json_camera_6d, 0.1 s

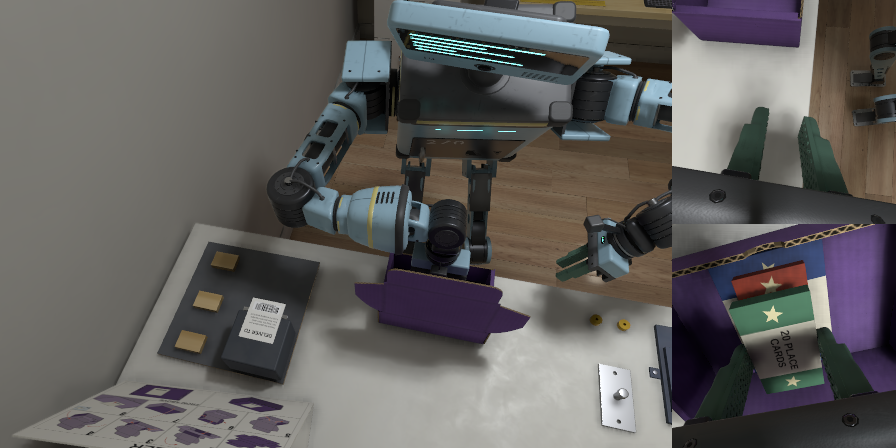R 215 142 998, 4 68 73, 97 16 -20, 53. L 468 92 936, -47 46 75, 34 -70 63, 26. Base. Camera 1812, -7 -55 -83
{"right": {"position": [0.215, 0.142, 0.998], "rotation": [0.258, -0.714, 0.651, 0.965, 0.163, -0.204], "gripper": 0.053}, "left": {"position": [0.468, 0.092, 0.936], "rotation": [-0.814, -0.555, -0.173, 0.340, -0.696, 0.633], "gripper": 0.026}, "base": [0.000, 0.000, 0.000]}

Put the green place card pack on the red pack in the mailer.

{"right": {"position": [0.217, 0.151, 1.012], "rotation": [0.261, -0.713, 0.651, 0.965, 0.165, -0.206], "gripper": 0.049}, "left": {"position": [0.468, 0.092, 0.936], "rotation": [-0.814, -0.555, -0.173, 0.340, -0.696, 0.633], "gripper": 0.026}, "base": [0.000, 0.000, 0.000]}
